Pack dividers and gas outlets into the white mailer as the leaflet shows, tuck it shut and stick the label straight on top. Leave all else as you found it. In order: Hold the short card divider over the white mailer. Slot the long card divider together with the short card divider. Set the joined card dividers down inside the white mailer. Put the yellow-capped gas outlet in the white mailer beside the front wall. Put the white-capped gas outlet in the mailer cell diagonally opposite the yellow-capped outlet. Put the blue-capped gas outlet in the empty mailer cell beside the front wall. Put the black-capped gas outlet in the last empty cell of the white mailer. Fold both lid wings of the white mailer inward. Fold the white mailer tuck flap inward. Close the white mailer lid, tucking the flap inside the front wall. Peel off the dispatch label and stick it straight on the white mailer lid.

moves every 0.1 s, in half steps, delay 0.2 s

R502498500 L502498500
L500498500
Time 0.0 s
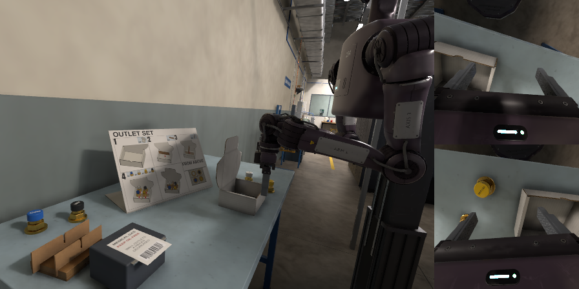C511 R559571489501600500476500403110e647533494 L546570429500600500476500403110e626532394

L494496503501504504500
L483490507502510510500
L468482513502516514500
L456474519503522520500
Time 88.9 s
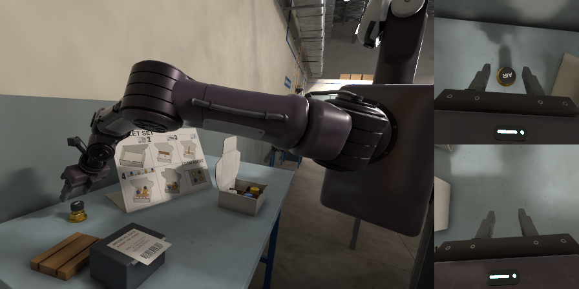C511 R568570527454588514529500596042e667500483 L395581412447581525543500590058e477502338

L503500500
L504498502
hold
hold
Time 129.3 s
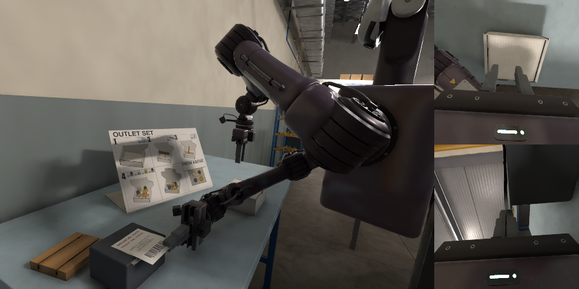C511 R480579357455500410500600500000e580554450 L526556465498600501544500590030e516472392

R539446472500502500500
R548440461500504500500
R555458445500510497500
R559482434500514497500
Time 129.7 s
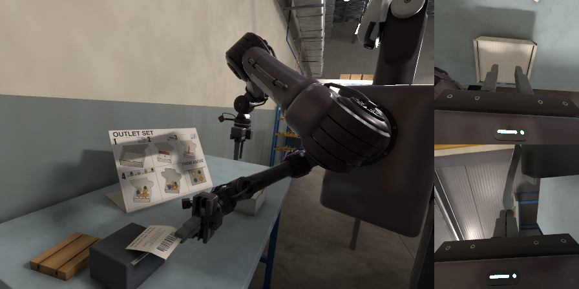C511 R487569352454500411500600500000e583553456 L525556468498600501544500590030e518473394

R553500455502516499500 L503500497
R543506492502516499500
R544506539500510497500
R549504576
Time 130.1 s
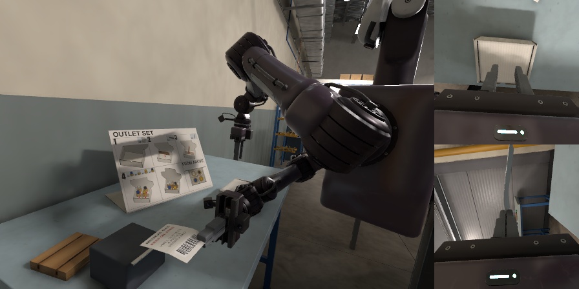C511 R499566342445502417502600501000e589559456 L525556468498600501544500590030e517473394

R551500593500502500500e568478573
R551498593
R550498589
R548498590
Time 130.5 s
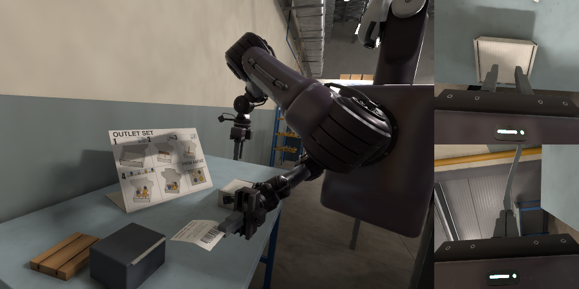C511 R510567359441503419503600501000e605556471 L525556469498600501544500590030e517473394

R548498590
R548498590
R548498590
R547498592e578452530
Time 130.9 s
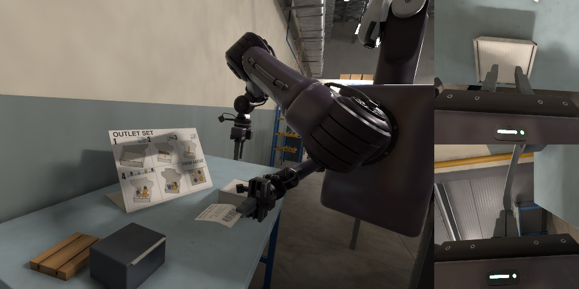C511 R521566379441503419503600501000e623549482 L526556468498600501544500590030e517473394

R547498592
R547498592
R547498592
R545496593
